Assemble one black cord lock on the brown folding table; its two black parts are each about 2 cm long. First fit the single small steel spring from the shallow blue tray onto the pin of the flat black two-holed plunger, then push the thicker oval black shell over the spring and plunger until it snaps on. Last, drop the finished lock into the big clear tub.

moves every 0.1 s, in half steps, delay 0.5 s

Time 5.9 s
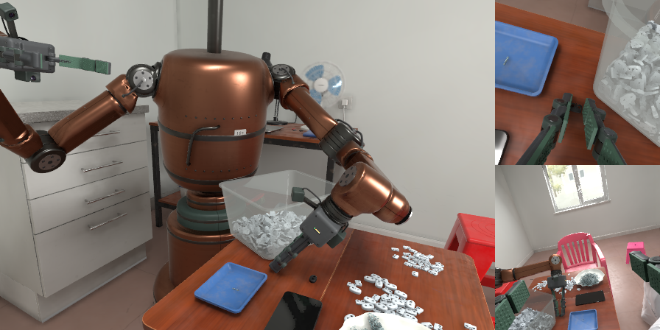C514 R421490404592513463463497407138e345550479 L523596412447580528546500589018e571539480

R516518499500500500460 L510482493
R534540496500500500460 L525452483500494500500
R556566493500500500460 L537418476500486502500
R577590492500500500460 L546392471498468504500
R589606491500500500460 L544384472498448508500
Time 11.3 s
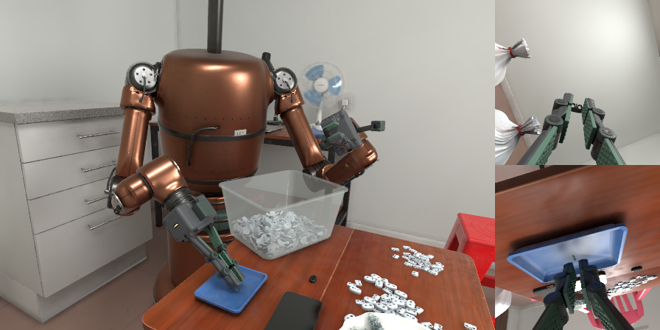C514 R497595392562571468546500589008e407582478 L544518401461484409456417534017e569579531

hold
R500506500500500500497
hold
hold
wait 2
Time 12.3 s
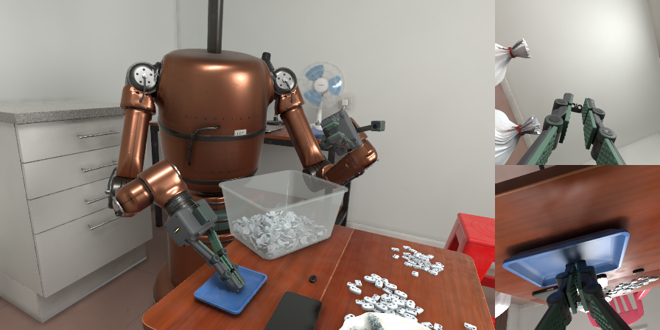C514 R497596392563570467546500589002e407582479 L544518401461484409456417534017e569579532

R500486500
R500478500
R500474502
R500480500
R500490500
hold
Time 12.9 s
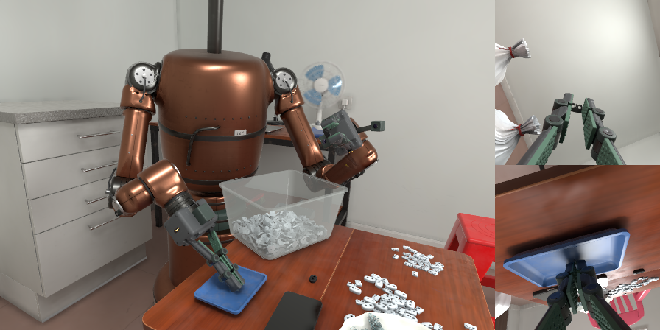C514 R497595392563571467546500589002e407582478 L544518400461484409456417534017e569579531

hold
hold
R498492502
R496484504
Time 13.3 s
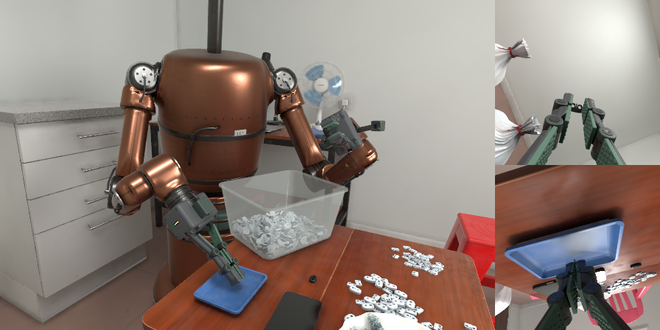C514 R497592392563571467546500589002e407581477 L544518401461484409456417534017e569579531

R492466506
R492450506
R496430506502502494500
R504418504505504484500
R512412503510508473500
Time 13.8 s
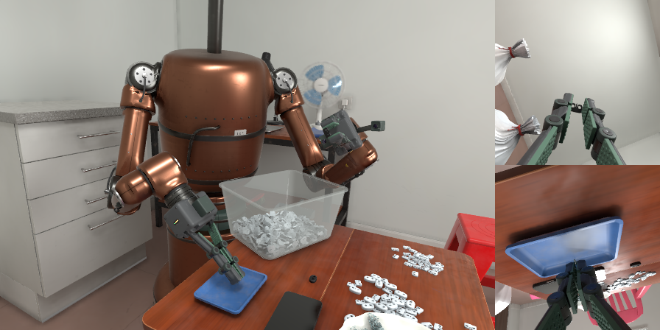C514 R497590392563571467546500589002e407581477 L544518401461484409456417534017e569579531

R518414499512510465500
R524420497514512461500
R528426498514512459500
R530430496515510457500
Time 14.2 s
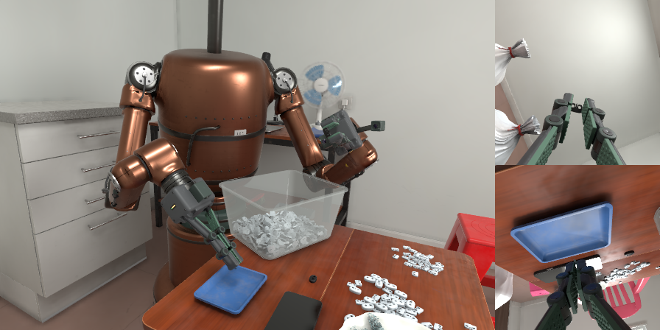C514 R496580393565569467547498588002e407580474 L544518401461484409456417534017e569579531

R530434494515510457500
R530438494516508457500
R532442494518506457500
R532444494518504457500
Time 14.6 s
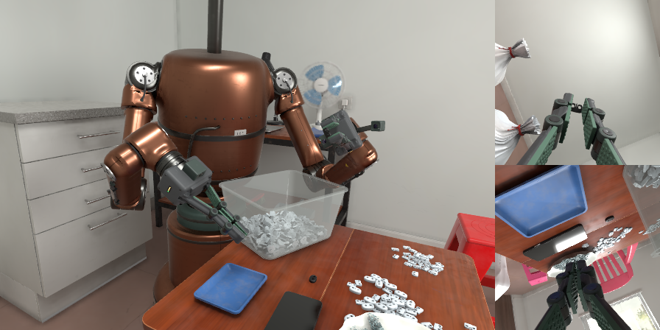C514 R500565393577555468550480584002e413580475 L544518401461484409456417534017e569579531

R534446494518502459500
R534446494518502459500
R534448494520500459500
R536450494520500459500
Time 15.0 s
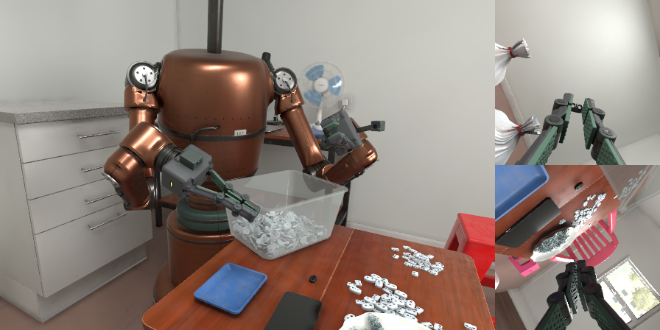C514 R505554392587537468546458578002e421581478 L544518401461484409456417534017e569579531

R536450494520498459500e563490516
R536452494520496459500
R536452496522494459500
R536454494522492459500
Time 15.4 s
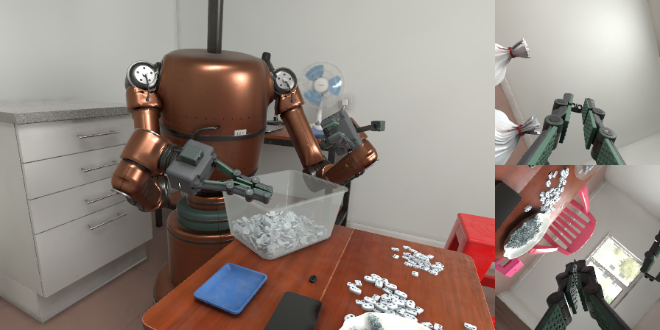C514 R511544391594518471534439571002e431581480 L544518401461484409456417534017e569579531

R538454496520492459500
R538456496520490461500
R540454496520488461500e530484496
R538456496520486461500e511488487
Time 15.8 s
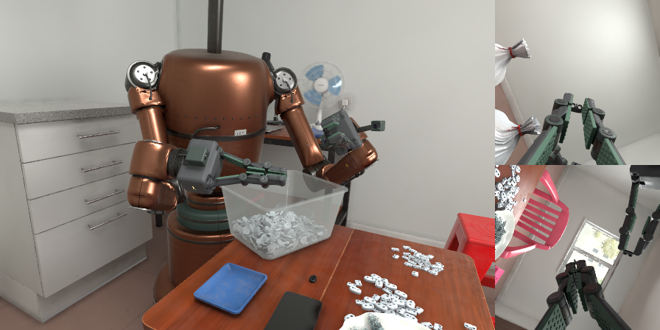C514 R517537390597500474517425564002e439579482 L544518401461484409456417534017e569579531

R540458496520484463500e503490482
R540462498520484463500e509488482
R540462500520484465500e517486485
R538468502516486471500e517486487
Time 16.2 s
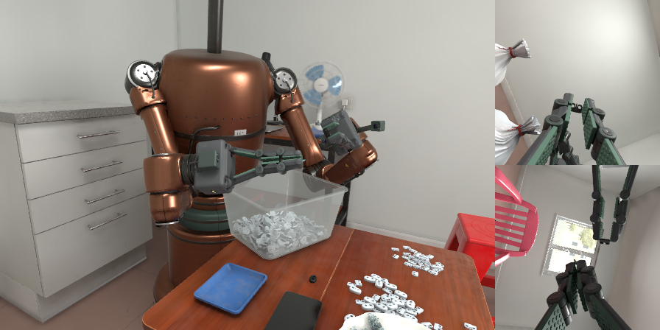C514 R525528389595477479491415552002e449575482 L544518401461484409456417534017e569579531

R534472506511490479500e513488489
R526482505507494488500e502494492
R518488507e496500496
R508494504e490502495
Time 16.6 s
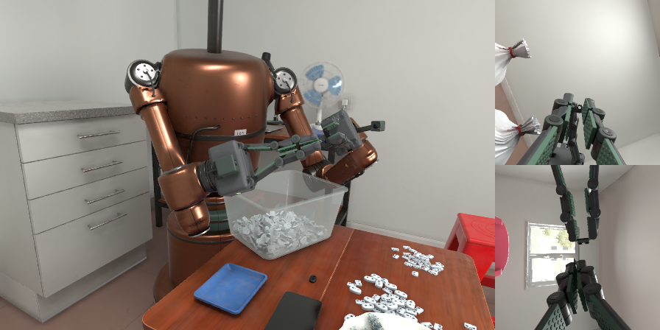C514 R532521388590458485467414539002e451573479 L544518400461484409456417534017e569579532

R504498502e490504495
Re492502498
R500500502
hold
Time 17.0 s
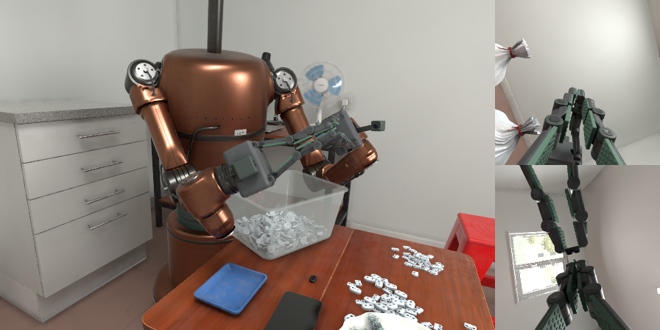C514 R537517389586451487457416533002e452571477 L544518401461484409456417534017e569579532

hold
hold
R500498502498498500500
R500498504
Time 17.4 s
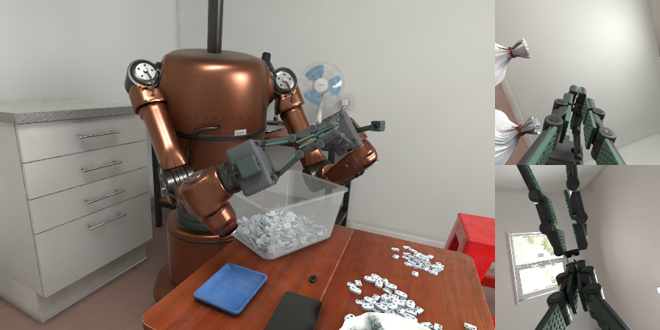C514 R538517389586451487457416532002e450572476 L544518401461484409456417534017e569579532

R498498506
R498502506498500500500
R496502508
R496502508
R496502506
R498502504
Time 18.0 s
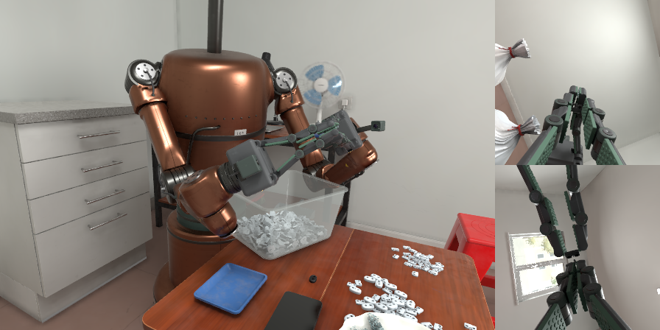C514 R538517390586451488457416533002e450572476 L544518401461484409456417534017e569579532

hold
R500500502
hold
hold
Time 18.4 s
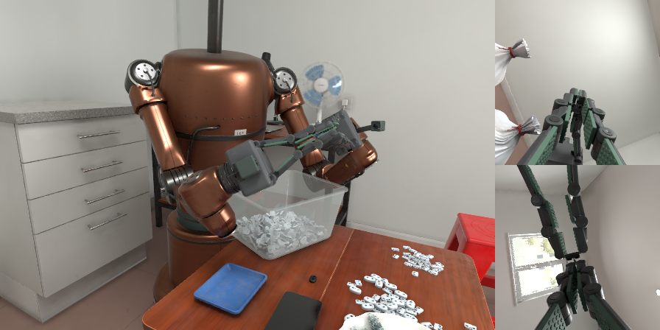C514 R537517391586451488457416533002e450573477 L544518401461484409456417534017e569579532

hold
hold
R498500500
hold
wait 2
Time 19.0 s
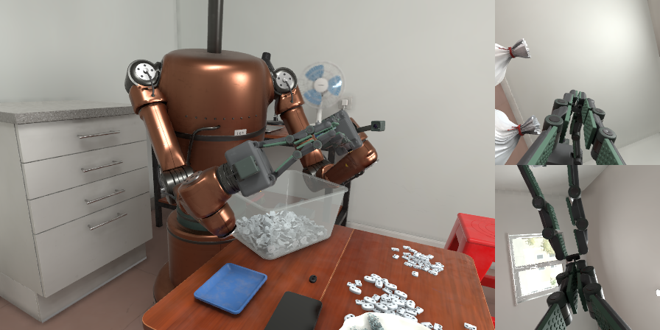C514 R537517391586450488456416533002e450573477 L544518401461484409456417534017e569579532

hold
hold
hold
hold
R498498500
hold
hold
hold
hold
hold
R500500502
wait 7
R500500502
hold
R498500502
R498500502
hold
hold
hold
R500498498
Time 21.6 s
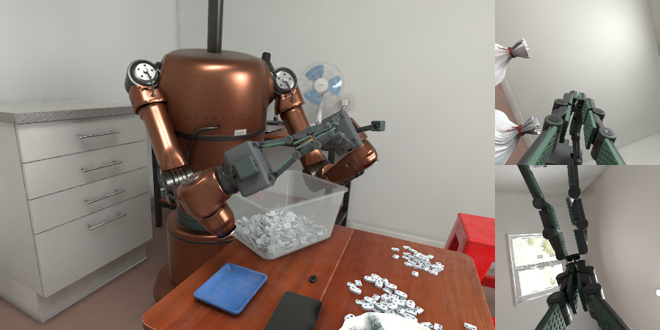C514 R537518391586450488456416533002e450573478 L544518401461484409456417534017e569579532

hold
hold
hold
R500498500
hold
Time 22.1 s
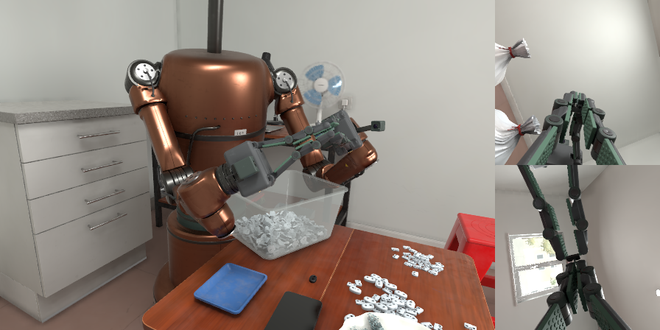C514 R537518391586450488456416533002e450573478 L544518401461484409456417534017e569579532

hold
hold
hold
hold
R502498500
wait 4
R498500502
hold
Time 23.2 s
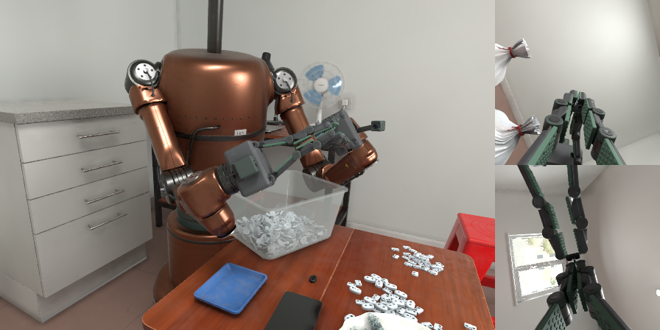C514 R537517391586451488457416533002e450573477 L544518401461484409456417534017e569579532

R498502504
hold
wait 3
R498500502
hold
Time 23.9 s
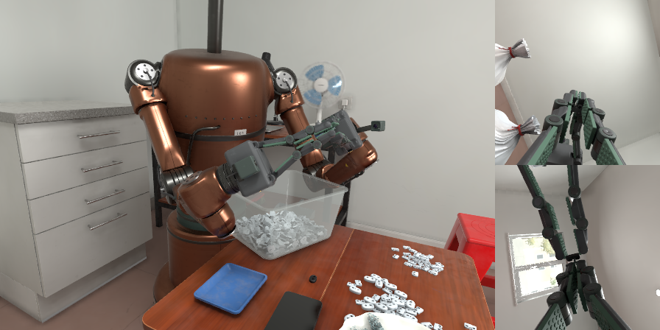C514 R537517391586451488457416533002e450573478 L544518401461484409456417534017e569579532

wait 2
R500498500502502500500
R500498498506504500500e494506506
R500498500e492506504
hold
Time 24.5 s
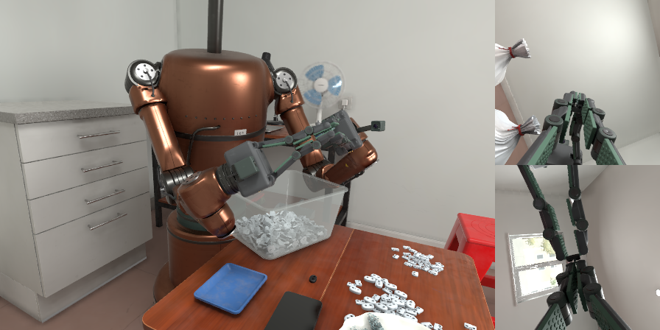C514 R537518392586450488457416533002e449573478 L544518401461484409456417534017e569579532

hold
hold
hold
hold
hold
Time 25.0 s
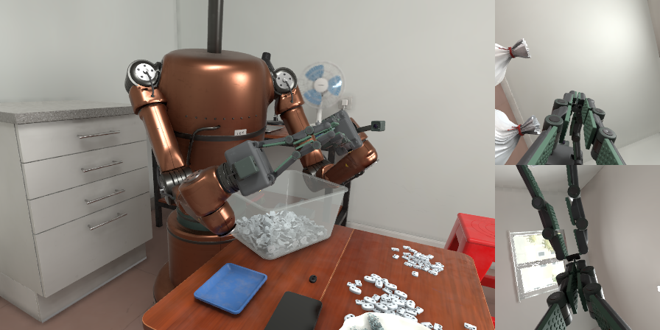C514 R537518391586451485457415532002e448574478 L544518401461484409456417534017e569579532

R500500502
hold
hold
R498500502
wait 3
R498500502
R498502504
R498502506
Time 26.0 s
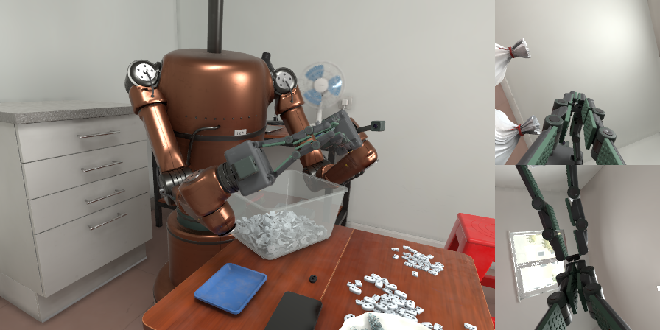C514 R536518392586451485457415532002e448574479 L544518401461484409456417534017e569579532

R496504508
R496504508
Re488506501
R498502506
hold
